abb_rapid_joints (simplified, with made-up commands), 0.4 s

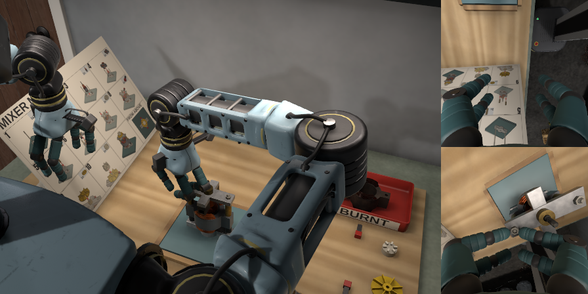R joints 97 22 -101 98 -84 81 15, 441 -27 144, 0 0 -100, -49 -87 0, 10, tips 19 -13 109, 19 13 109, -19 13 109, -19 -12 109. L joints 103 59 -94 124 -81 92 -119, 391 194 215, 1 -1 -100, -100 6 -1, 74, tips 18 45 131, 19 -45 131, -19 -45 131, -19 45 131. Torso joints 754. Base. Camera -116 -324 780, 72 27 -64, 34 -94 -1
T_ROB_R: MoveAbsJ [97.2,21.6,-100.8,97.7,-84.4,81.1,14.5], v10, fine, tool0;
T_ROB_R: g_MoveTo 10.2;
T_ROB_R: Set_thumb [18.6,-13.2,108.5];
T_ROB_R: Set_index [18.6,13.2,109.3];
T_ROB_R: Set_middle [-18.6,12.9,108.9];
T_ROB_R: Set_ring [-18.6,-12.4,108.8];
T_ROB_L: MoveAbsJ [103.1,59.0,-93.7,123.7,-80.5,92.1,-118.5], v10, fine, tool0;
T_ROB_L: g_MoveTo 74.2;
T_ROB_L: Set_thumb [18.4,45.2,131.0];
T_ROB_L: Set_index [18.6,-45.2,131.0];
T_ROB_L: Set_middle [-18.6,-45.0,131.0];
T_ROB_L: Set_ring [-18.6,45.1,131.0];
Set_torso [754.1];
Set_base [0.0,0.0,0.0];

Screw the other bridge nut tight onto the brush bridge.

T_ROB_R: MoveAbsJ [97.2,21.8,-100.8,97.9,-84.5,81.1,14.6], v10, fine, tool0;
T_ROB_R: g_MoveTo 1.3;
T_ROB_R: Set_thumb [18.6,-9.2,108.5];
T_ROB_R: Set_index [18.6,8.2,108.3];
T_ROB_R: Set_middle [-18.6,7.9,108.9];
T_ROB_R: Set_ring [-18.6,-7.4,108.8];
T_ROB_L: g_MoveTo 74.6;
T_ROB_L: Set_thumb [18.2,45.6,130.5];
T_ROB_L: Set_index [18.6,-45.5,131.0];
T_ROB_L: Set_middle [-18.6,-45.0,130.9];
Set_base [-0.2,-0.2,0.0];
